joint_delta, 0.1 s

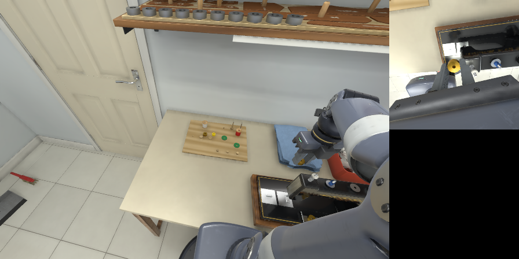R joints 22 7 102 0 72 -34, 358 -119 306, 0 0 -100, 20 -98 0, 25. Torso joints 542. Base. Camera 17 169 766, 65 13 -74, 20 -98 0

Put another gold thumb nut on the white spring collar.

R561472483496546508494
